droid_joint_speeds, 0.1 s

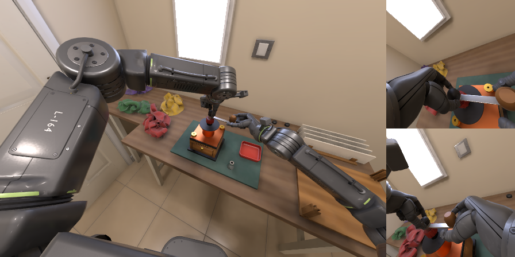R joints 43 49 -49 121 30 -39 113, 548 -68 229, 26 90 -36, 96 -28 0, 18, tips 12 18 105, 13 60 106, 5 36 62, -8 34 56, -18 33 50. L joints 113 12 -111 89 76 -80 100, 577 15 234, 0 0 -100, -92 -39 0, 12, tips 13 -22 104, 14 -55 105, 6 -38 53, -8 -35 47, -18 -35 43. Torso joints 700. Base. Camera 134 13 573, 70 13 -70, 18 -98 0

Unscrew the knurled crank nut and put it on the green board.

[0.01, 0.00, 0.00, 0.00, 0.00, -0.01, 0.00, 0.78, 0.000, 0.000, 0.000, 0.000, 0.000, 0.000, 0.000, 0.000, 0.000, 0.000, 0.000, 0.000, 0.000, 0.000, 0.000, 0.20, -0.14, -0.29, -0.09, 0.30, 0.15, 0.09, 1.00, -0.015, 0.061, 0.010, 0.000, -0.059, 0.020, 0.000, 0.000, 0.000, 0.000, 0.000, 0.000, 0.000, 0.000, 0.000, -0.003, 0.000, 0.000, 0.00]
